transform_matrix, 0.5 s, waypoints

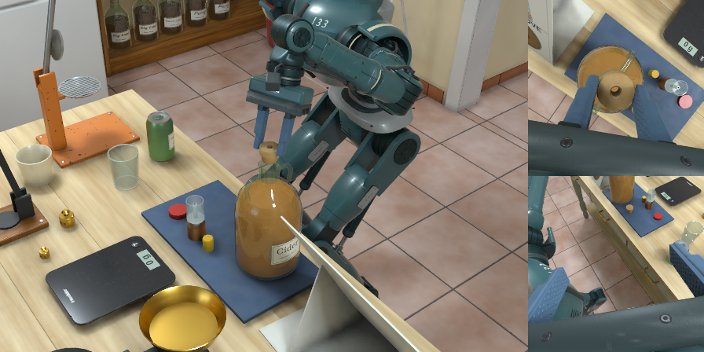R 255 -86 462, 28 77 -57, 96 -24 14, 110. L 507 521 299, 30 21 -93, 54 -84 -1, 38. Base. Camera 1032 1488 1054, -38 -71 -60, -89 46 1
right matrix: 0.031 0.961 0.277 0.255 0.585 -0.242 0.774 -0.086 0.811 0.137 -0.569 0.462; gripper: 0.110
left matrix: 0.784 0.544 0.301 0.507 0.503 -0.839 0.208 0.521 0.365 -0.012 -0.931 0.299; gripper: 0.038
base: 0.000 0.000 0.000

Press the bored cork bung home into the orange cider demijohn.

right matrix: 0.028 0.960 0.279 0.255 0.583 -0.242 0.775 -0.086 0.812 0.141 -0.567 0.462
left matrix: 0.789 0.531 0.310 0.507 0.490 -0.847 0.205 0.521 0.372 -0.010 -0.928 0.275; gripper: 0.000
base: -0.001 0.000 0.000
